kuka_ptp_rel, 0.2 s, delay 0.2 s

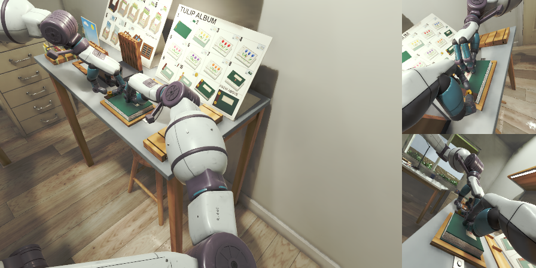R joints 97 23 -70 96 113 -41 -51, 652 241 44, -8 58 -81, -11 81 58, 0, tips 23 62 150, 35 69 156, 9 67 156. L joints 143 84 -115 127 82 -46 9, 608 326 41, 0 0 -100, -81 59 -1, 7, tips 26 -37 133, 28 -72 136, 9 -56 79. Torso joints 297. Base. Camera 369 -446 578, 48 54 -69, 78 -62 6

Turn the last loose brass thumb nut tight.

L: GRIP(19.0)
L: SET_thumb({thumb_x -1.9, thumb_y -0.1, thumb_z 0.0})
L: SET_index({index_x -1.7, index_y -4.1, index_z -1.0})
L: SET_middle({middle_x 0.0, middle_y 0.0, middle_z 4.0})
